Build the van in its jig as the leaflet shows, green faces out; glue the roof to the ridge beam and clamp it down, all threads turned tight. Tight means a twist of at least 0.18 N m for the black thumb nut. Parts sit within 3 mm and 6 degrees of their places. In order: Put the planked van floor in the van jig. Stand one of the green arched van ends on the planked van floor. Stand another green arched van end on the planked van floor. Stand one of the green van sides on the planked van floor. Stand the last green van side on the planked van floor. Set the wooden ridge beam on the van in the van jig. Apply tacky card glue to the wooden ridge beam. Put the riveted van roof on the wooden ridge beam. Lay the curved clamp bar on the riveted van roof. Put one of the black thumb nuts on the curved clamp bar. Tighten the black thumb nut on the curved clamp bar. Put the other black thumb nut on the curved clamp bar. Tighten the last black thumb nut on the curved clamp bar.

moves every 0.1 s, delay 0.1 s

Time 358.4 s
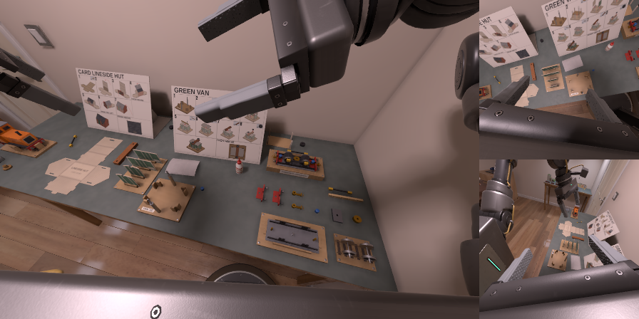C550 R488521300409540511494462593110e598524316 L411542325507586551576528442110e364491243

hold
R500501501
R499503506497502499500
R497507515493506498500e497498500
R495514526488510496500e497497500
R494521538483514494500e497497500
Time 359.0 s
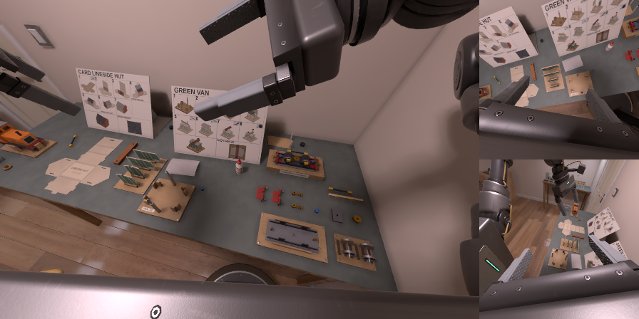C550 R487523302410542512497467594110e598524317 L411542325507586551576528442110e364491243

R496528548480518493500e496498501 L500500500
R500537558478523492500e495497501
R507545566476527491500e495497501
R516553572475532490500e494497501
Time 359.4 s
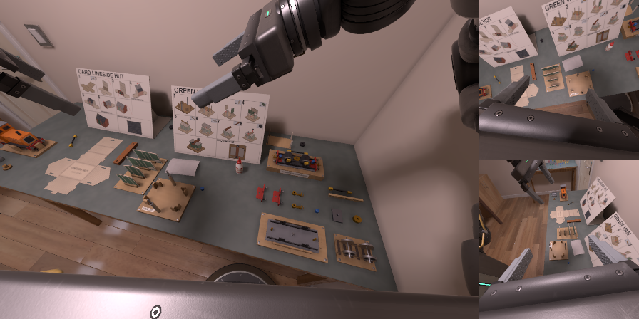C550 R486534321419555520519492598110e596523317 L411542325507586551576528442110e365491243

R527560577476536489500e494497501
R540564578478539489500e495498501
R554565576480541488500e496497500
R566562572483542488500e496496500
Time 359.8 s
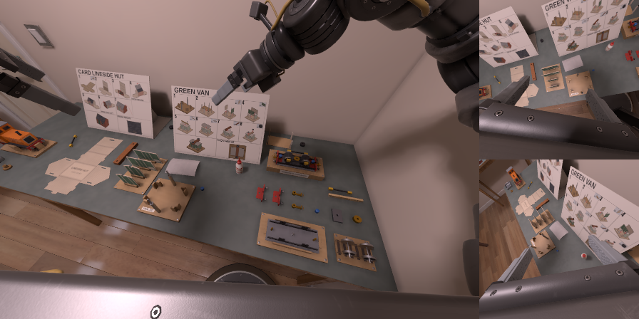C550 R495557351441574532562517576110e594522318 L411542325507586551576528442110e365491243

R576556564487542488500e496496500
R582549555491540488500e497497500
R584540546494538489500e498498500
R581530537497534490500e498498500
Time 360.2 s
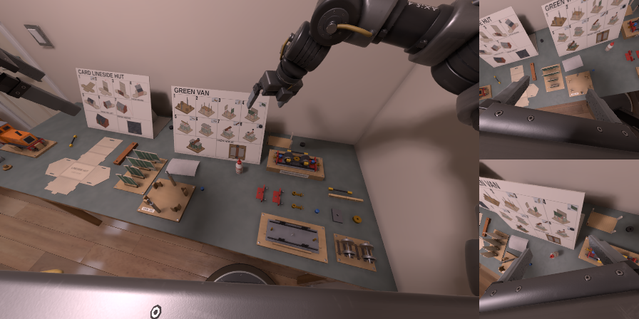C550 R524581378475589539595515526110e592521318 L411542325507586551576528442110e364491243

R574521528499530491500e498498500
R562514520500524492500e498498500
R547507513501517493500e498498500
R529503508501511495500e499499499
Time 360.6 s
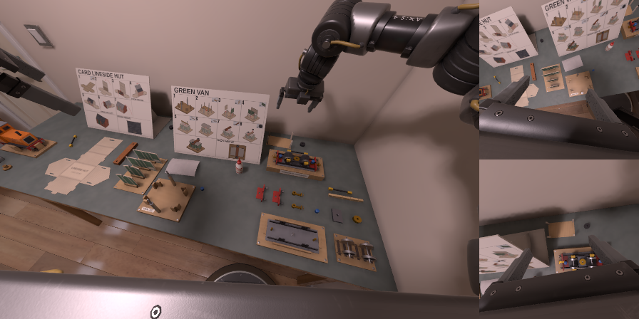C550 R554591390503591540599504484110e592521318 L411542325507586551576528442110e364491243

R513501503e498499500
R504500501
hold
hold
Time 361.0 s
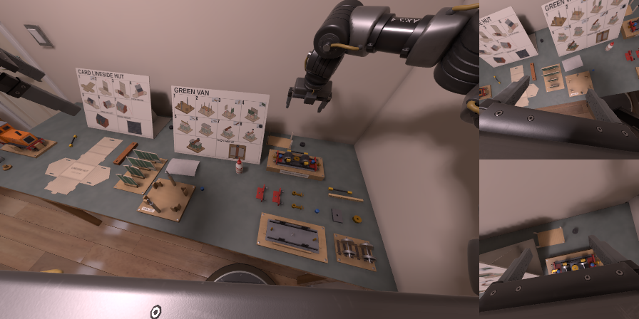C550 R562592392511591540597500475110e591520318 L411542325507586551576528442110e365491243

R500513501501500500460
R500528502501500500460
R501543503500500500460
R501551504500500500460
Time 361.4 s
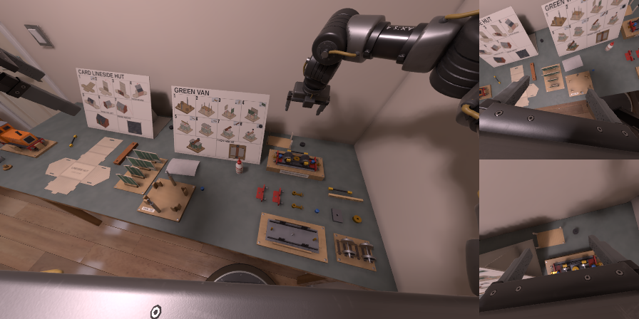C550 R562597393511590541597500475104e592524319 L411542325507586551576528442110e365491243

R502556505500500500460
R501555504500500501460
R501545503500500501470
R500532502
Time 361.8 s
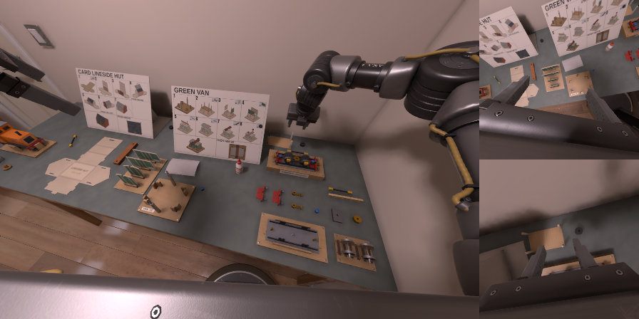C550 R562619394511591541597500474046e592537322 L411542325507586551576528442110e364491242

R500519501501500500500
R500509500
R500503500
hold
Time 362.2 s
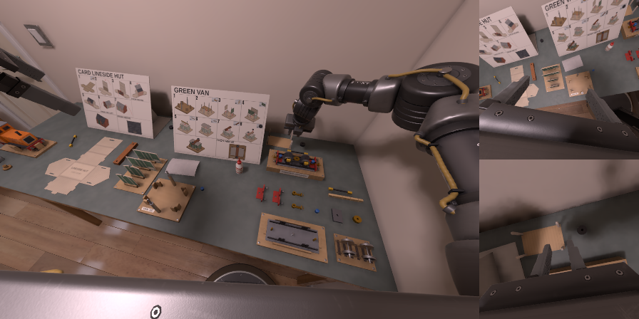C550 R562629395511590541597500474030e592544323 L411542325507586551576528442110e364491243

hold
hold
R501510498
R501521497500501500500e498510502
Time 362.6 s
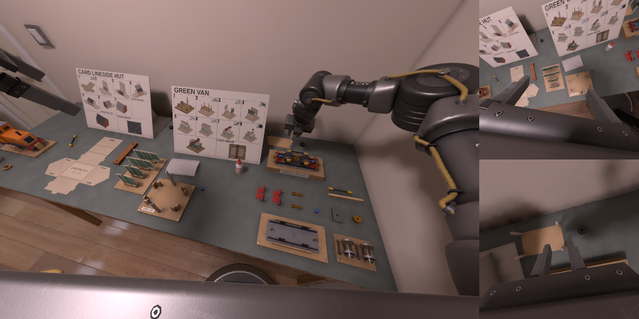C550 R562629395510590541597500474030e592544324 L411542325507586551576528442110e364491243

R501525497
R500521499
R500515499
R500509500500500500470
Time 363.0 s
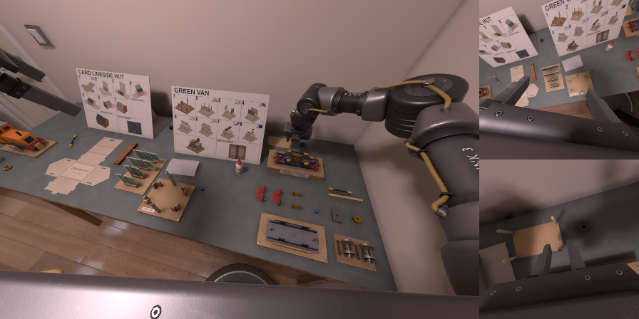C550 R562638394511591541596500473030e591549324 L411542325507586551576528442110e364491243

hold
R500501500
hold
hold
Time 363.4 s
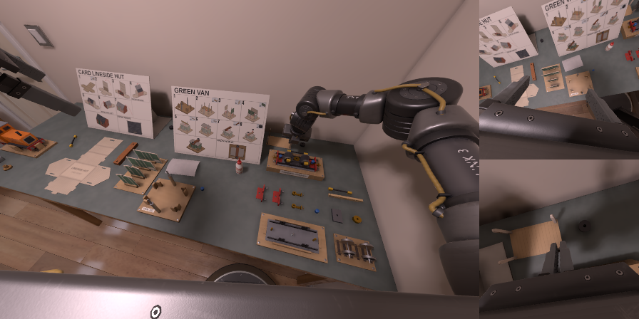C550 R562640394511591541596500473006e591550324 L411542325507586551576528442110e364491243

hold
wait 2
R500491500
R500481500
R500468500
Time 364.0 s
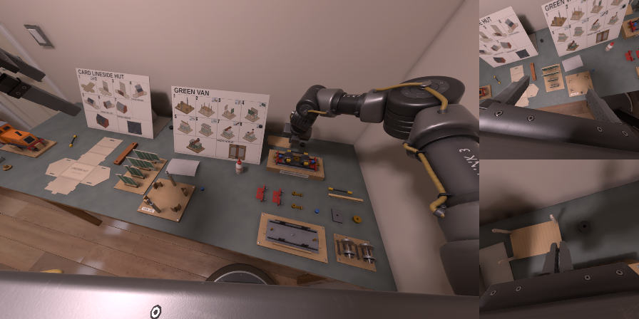C550 R562638394511591541596500473005e591550324 L411542325507586551576528442110e364491242

R500460499
R500454500
R500453500
R500454500
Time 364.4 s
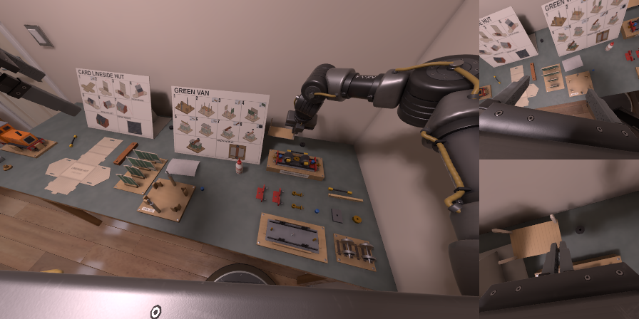C550 R562621394511590541596500474005e593540323 L411542325507586551576528442110e364491243

R500454500
R500453500e496470493
R500454500e495470492
R500453500
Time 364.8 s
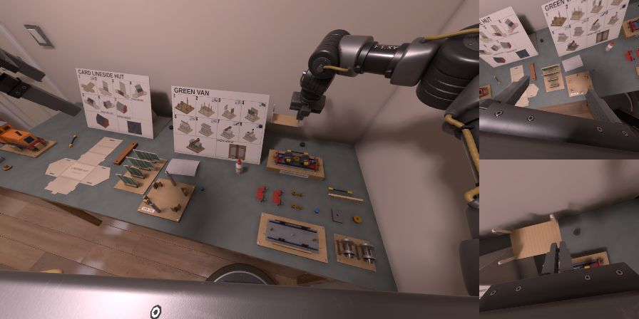C550 R562602394511591541596500474005e592529320 L411542325507586551576528442110e364491243

R500453499e492469491
R500448500e488464488
R498443499500499500500e486463486
R485446494500492500500e485463484
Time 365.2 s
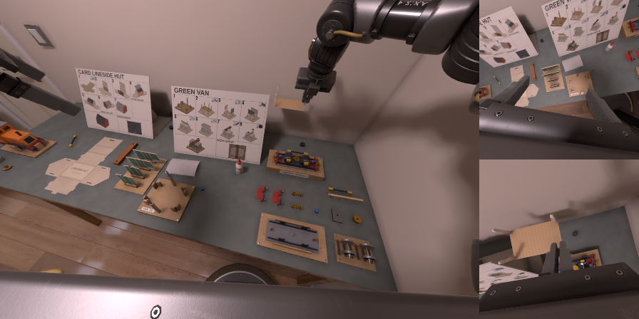C550 R562582394511591541596501474005e589516316 L411542325507586551576528442110e364490242

R468455487500485500500e487467484
R453471480500477499500e492476487
R443486477500472500500e496486492
R439499475500470500500
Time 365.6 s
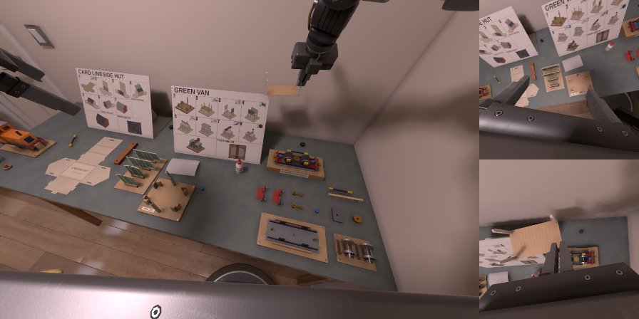C550 R548566388501590543600500498005e584503310 L411542325507586551576528442110e365491243

R442507476500471501500
R453514480500476501500
R467517486499483501500
R483513492
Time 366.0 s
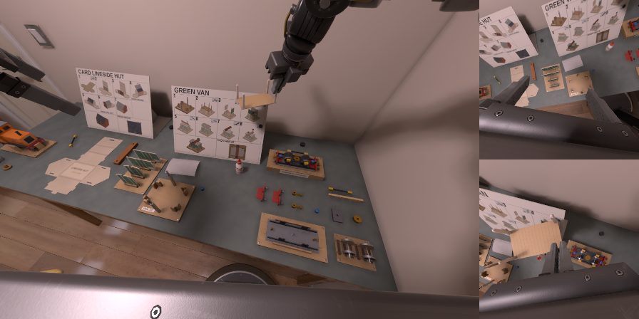C550 R527569379486590540594500534005e583502310 L411542325507586551576528442110e365491243

R494506497500497500500
hold
hold
B500500501
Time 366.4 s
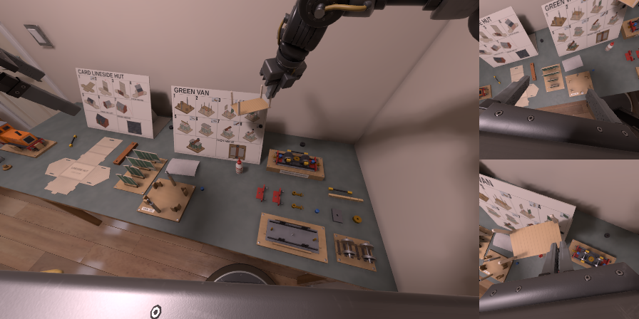C550 R524572378484591539592500538005e582503311 L411542325507586551576528442110e364491243

B502500510
B506500527
R498500501 L499500500 B509500545
L497501500 B511501556
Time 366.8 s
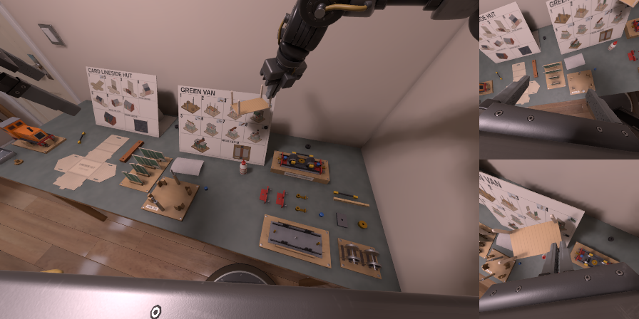C550 R524571378484590539592500538005e583503309 L411541325507586551576528442110e364491245

B513501561
L498500499 B512501557
B510500548
B507500533
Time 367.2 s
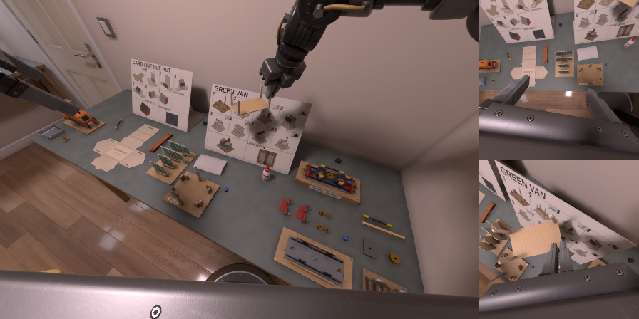C550 R524572378484591539592500538005e584503309 L411542324508586551576528442110e365491244

R502499499500500501500 B503500516
R502500499 L502499500 B501500512
R503500499 L502500500 B500500523
R500500499 B500500542
